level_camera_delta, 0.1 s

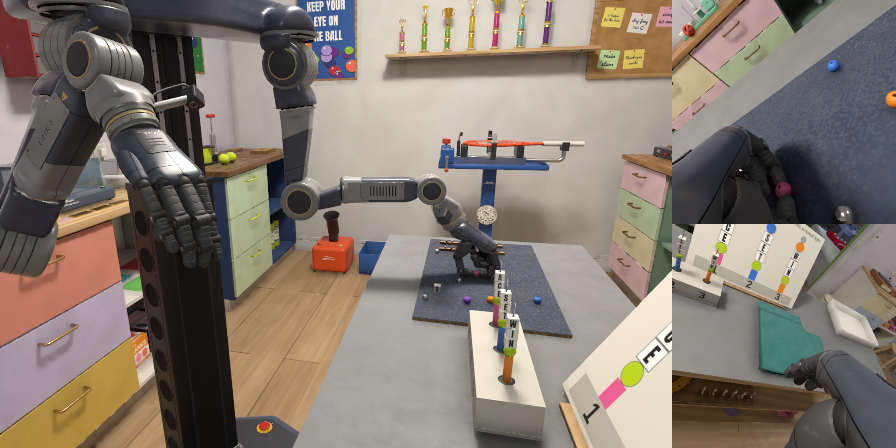R -188 162 500, 0 100 0, 75 0 -66, 96, tips 15 -12 123, 21 106 124, 4 106 125, -13 107 122, -28 104 102. L 322 408 942, 0 100 0, -98 0 18, 3, tips 17 -33 106, 18 -58 108, 6 -43 69, -10 -41 61, -21 -40 55. Base. Camera 412, 0 28 96, 100 2 0

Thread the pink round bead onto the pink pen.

R500500500500500500500 L499493500500500500498t500499499i500503499m500500500r500499499l501500501 B500500500
